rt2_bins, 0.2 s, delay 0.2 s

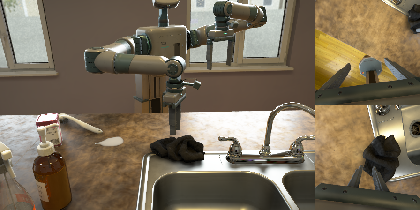R 642 -374 1075, 0 0 -100, 52 -86 0, 36. L 522 -1 1266, 0 0 -100, 0 -100 0, 128. Camera 1354 -935 1541, -77 52 -37, 57 82 -3

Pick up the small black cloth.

0 127 128 117 128 128 125 184 128 128 128 128 128 128 0
